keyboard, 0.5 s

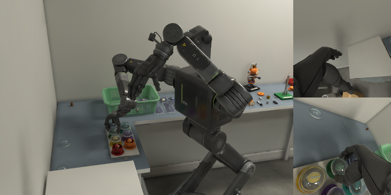R -186 899 1492, 2 100 0, -84 1 54, 49, tips 15 14 124, 24 77 125, 5 78 125, -10 43 56, -22 41 51. L -5 436 989, 0 100 0, 84 0 54, 96, tips 15 12 123, 21 -106 124, 4 -106 125, -13 -107 122, -28 -104 102. Base. Camera 952, 0 42 91, 100 0 0

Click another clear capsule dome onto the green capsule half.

R> a1 r6 x15 L> a1
